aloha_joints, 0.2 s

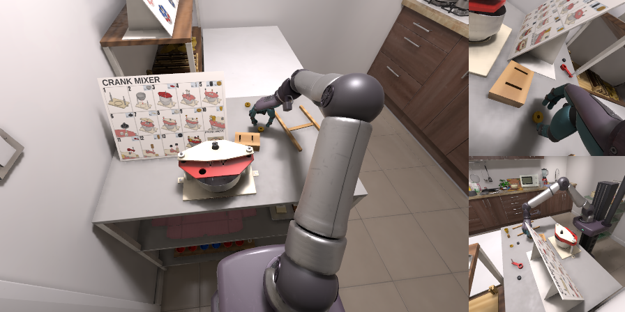R joints 23 48 14 68 30 62 -95, 645 -43 44, 0 0 -100, 39 92 0, 37, tips 15 21 124, 24 73 125, 6 72 125, -10 40 66, -21 39 59. Torso joints 614. Base. Camera 18 144 633, 62 -7 -78, -11 -99 0
[0.408, 0.843, 0.243, 1.195, 0.525, 1.074, -1.665, 0.38, 0.015, 0.021, 0.124, 0.024, 0.073, 0.125, 0.006, 0.072, 0.125, -0.010, 0.040, 0.066, -0.021, 0.039, 0.059, 0.614, 0.000, 0.000, 0.000]

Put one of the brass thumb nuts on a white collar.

[0.399, 0.873, 0.228, 1.204, 0.544, 1.043, -1.698, 0.38, 0.015, 0.021, 0.124, 0.024, 0.073, 0.125, 0.006, 0.072, 0.125, -0.010, 0.040, 0.066, -0.021, 0.039, 0.059, 0.614, 0.000, 0.000, 0.000]
